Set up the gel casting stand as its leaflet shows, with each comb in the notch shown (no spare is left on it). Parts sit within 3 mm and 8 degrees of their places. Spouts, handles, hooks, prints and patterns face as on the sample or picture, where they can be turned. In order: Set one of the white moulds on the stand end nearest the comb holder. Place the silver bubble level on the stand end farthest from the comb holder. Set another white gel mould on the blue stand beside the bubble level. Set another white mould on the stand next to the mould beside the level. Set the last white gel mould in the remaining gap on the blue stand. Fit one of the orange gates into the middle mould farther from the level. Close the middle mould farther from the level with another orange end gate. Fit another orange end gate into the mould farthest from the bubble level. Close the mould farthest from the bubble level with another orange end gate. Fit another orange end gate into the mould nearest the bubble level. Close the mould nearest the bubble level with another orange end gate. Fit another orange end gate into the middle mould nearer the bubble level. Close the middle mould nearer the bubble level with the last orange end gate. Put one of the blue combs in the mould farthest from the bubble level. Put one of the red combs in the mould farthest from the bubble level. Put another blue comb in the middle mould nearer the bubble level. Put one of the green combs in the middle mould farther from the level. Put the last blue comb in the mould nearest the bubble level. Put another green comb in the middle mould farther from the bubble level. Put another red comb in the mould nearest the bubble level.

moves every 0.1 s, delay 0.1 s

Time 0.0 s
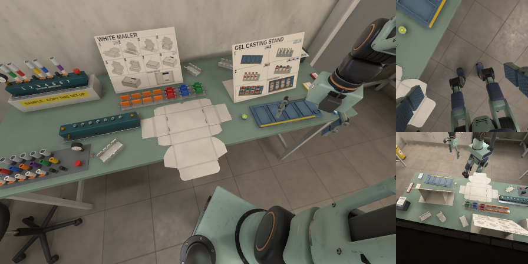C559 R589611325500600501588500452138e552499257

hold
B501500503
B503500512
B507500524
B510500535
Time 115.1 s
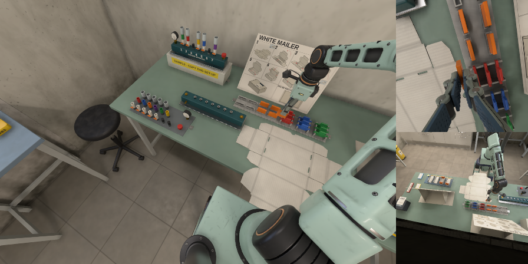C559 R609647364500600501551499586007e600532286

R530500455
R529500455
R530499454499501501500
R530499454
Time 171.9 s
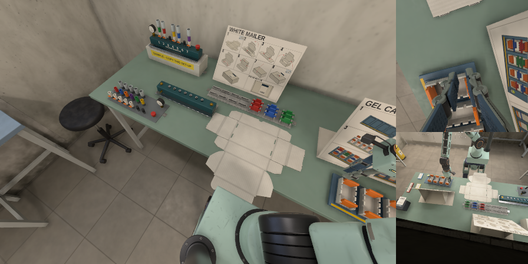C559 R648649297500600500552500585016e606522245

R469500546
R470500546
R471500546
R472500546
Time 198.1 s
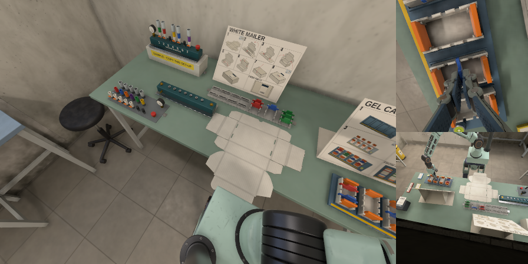C559 R690659257501600500553500585005e621544226

hold
R500500500500500500510
R500500500500500500504
R500497500
R500487500
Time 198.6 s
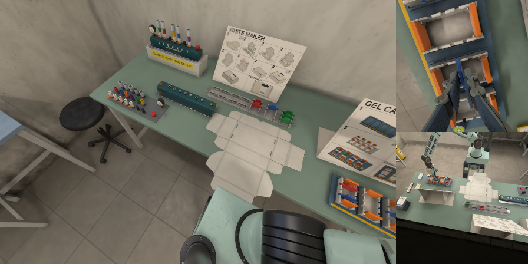C559 R690659257500600500553500585010e621544226

R496477503500500501505
R488471511
R479474522
R470485532
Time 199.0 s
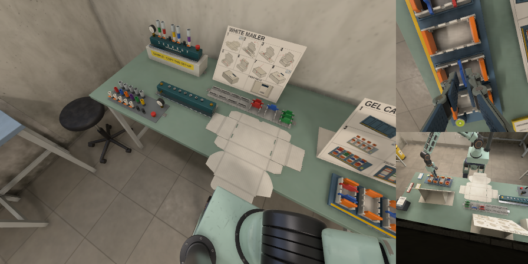C559 R686649260500600500553500585015e618538227

R464496536500500500500
R463500537
R463499537
R462500538
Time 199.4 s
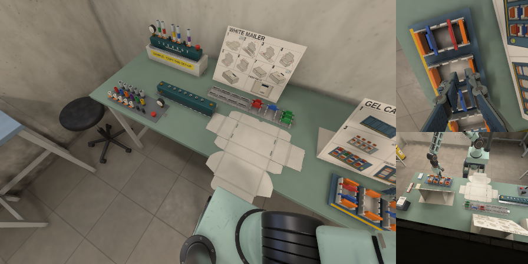C559 R669647278501600500552500585015e610527236

R463500538
R462500538e492491517
R463499538
R464500539
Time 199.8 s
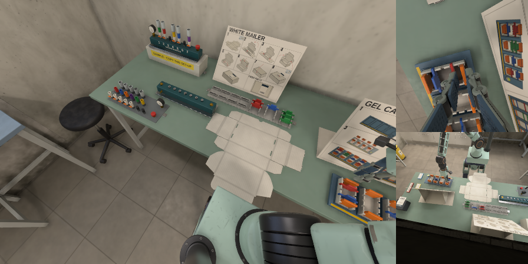C559 R652647295500600500553500585015e606522244

R464500540
R466500541500499500500
R469500543
R472500544
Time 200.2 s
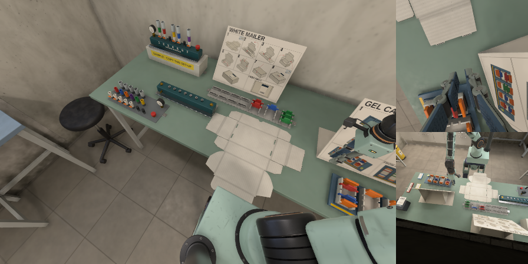C559 R639647311501600500552500586015e604521253

R475500546
R477500549
R480500549
R483500550
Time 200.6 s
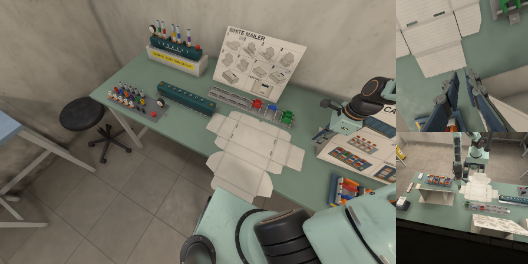C559 R627647335500600500552500586015e602524269

R486501551
R487501553501499500500
R488503552
R488508549
